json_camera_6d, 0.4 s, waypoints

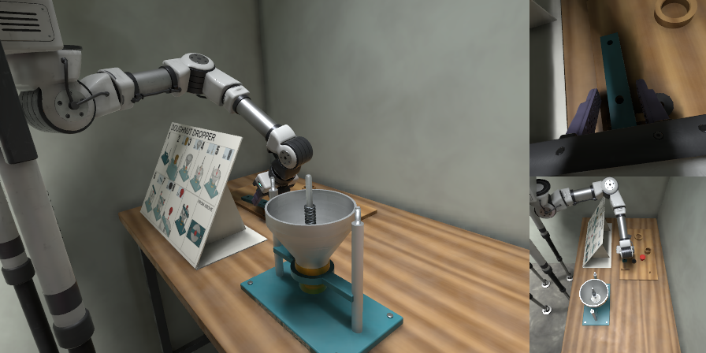R -2 64 959, -34 54 77, 82 -24 52, 48. Base. Camera 399, -8 -95 -31
{"arm": {"position": [-0.002, 0.064, 0.959], "rotation": [-0.464, -0.809, 0.362, 0.819, -0.236, 0.523], "gripper": 0.048}, "base": [0.000, 0.000, 0.000]}

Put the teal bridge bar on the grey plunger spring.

{"arm": {"position": [-0.003, 0.068, 0.961], "rotation": [-0.467, -0.807, 0.361, 0.817, -0.237, 0.525], "gripper": 0.048}, "base": [0.000, 0.000, 0.000]}
